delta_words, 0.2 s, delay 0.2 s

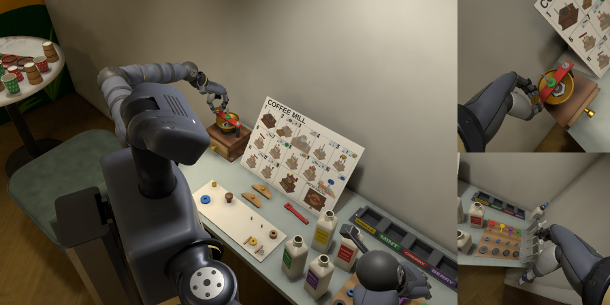R 336 799 385, 0 100 0, 91 0 41, 96, tips 15 -12 123, 21 106 124, 4 106 125, -13 107 122, -28 104 102. L -57 973 1264, 0 100 -1, -92 0 -40, 16, tips 21 -31 124, 24 -62 125, 6 -62 125, -9 -40 60, -21 -40 54. Base. Camera 1939, -1 70 72, 100 1 0

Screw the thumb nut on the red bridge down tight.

R right 0 L left 1 cw 19 close 15t495468485i497517493m499515493r499499497l500499498 B500500500
